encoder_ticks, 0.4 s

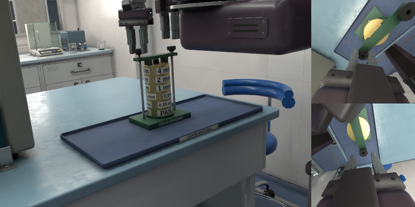R joints -15 14 55 59 0 52 -69, 476 -73 285, -1 0 -100, 100 -9 -1, 48. L joints -17 28 33 79 1 40 -43, 477 60 253, 1 -1 -100, -86 -51 0, 28. Torso joints 867. Base. Camera -346 617 351, 77 -57 -27, -61 -79 -6
1872,2202,2676,2724,2051,2640,1259,48,1855,2363,2420,2943,2054,2505,1560,28,867,0,0,2048

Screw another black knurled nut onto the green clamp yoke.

1872,2201,2677,2725,2051,2640,1260,48,1854,2367,2424,2944,2053,2499,1561,18,867,0,0,2048
